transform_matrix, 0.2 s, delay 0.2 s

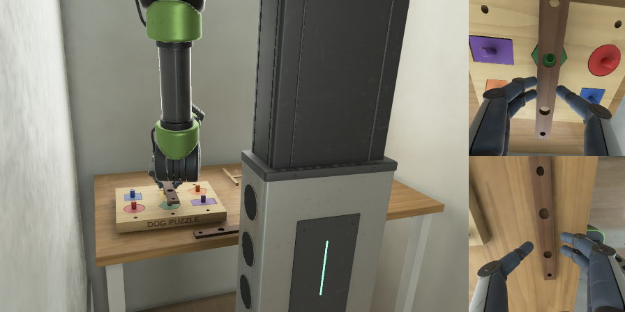R 346 -414 54, 0 0 -100, -100 -9 0, 42, tips 0 -30 146, 12 29 147, -12 29 146. L 469 185 93, 1 0 -100, 1 100 0, 28, tips 0 22 145, 12 -23 146, -12 -22 146. Base. Camera -674 341 563, 90 -30 -31, -30 -95 4
right matrix: 0.090 -0.996 -0.002 0.346 -0.996 -0.090 -0.002 -0.414 0.002 0.002 -1.000 0.054; gripper: 0.042; thumb: 0.000 -0.030 0.146; index: 0.012 0.029 0.147; middle: -0.012 0.029 0.146
left matrix: -1.000 0.009 0.008 0.469 0.009 1.000 -0.002 0.185 -0.008 -0.002 -1.000 0.093; gripper: 0.028; thumb: 0.000 0.022 0.145; index: 0.012 -0.023 0.146; middle: -0.012 -0.022 0.146
base: 0.000 0.000 0.000

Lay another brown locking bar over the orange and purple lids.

right matrix: 0.082 -0.997 0.006 0.347 -0.997 -0.081 0.018 -0.412 -0.018 -0.008 -1.000 0.040; thumb: 0.000 -0.029 0.146; middle: -0.012 0.029 0.147
left matrix: -1.000 0.020 -0.002 0.469 0.020 1.000 -0.007 0.186 0.002 -0.007 -1.000 0.082; gripper: 0.013; thumb: 0.000 0.016 0.143; index: 0.012 -0.018 0.145; middle: -0.012 -0.016 0.145
